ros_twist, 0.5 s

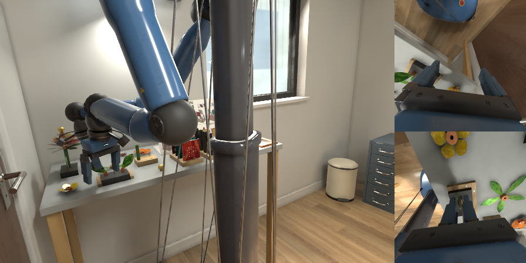R 433 100 80, -9 -15 -99, 87 -50 0, 18. L 272 189 113, 18 0 -98, 0 100 0, 94. Base. Camera -355 595 393, 51 -83 -23, -86 -52 -6

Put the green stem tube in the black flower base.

right_twist: {linear: {x: 0.042, y: -0.025, z: 0.112}, angular: {x: -0.07, y: -0.01, z: 0.45}}
right_gripper: {position: 0.040}
left_twist: {linear: {x: 0.000, y: 0.000, z: -0.001}, angular: {x: 0.00, y: 0.00, z: 0.00}}
left_gripper: {position: 0.094}
cmd_vel: {linear: {x: 0.000, y: 0.000}, angular: {z: 0.000}}
